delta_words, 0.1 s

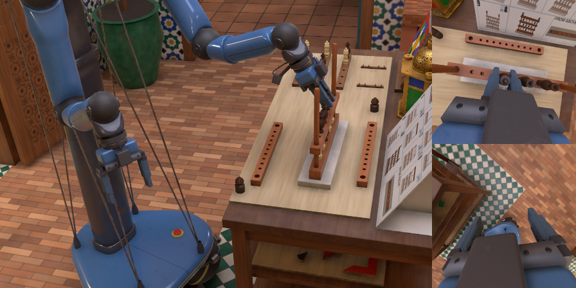R -296 923 1202, 16 96 -25, -84 0 -54, 94. L 241 867 1472, 50 85 -17, -32 0 -95, 21. Base. Camera 1890, -5 55 83, 100 8 0

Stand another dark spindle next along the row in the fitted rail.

R right 0 L down 8 close 21 B500500500
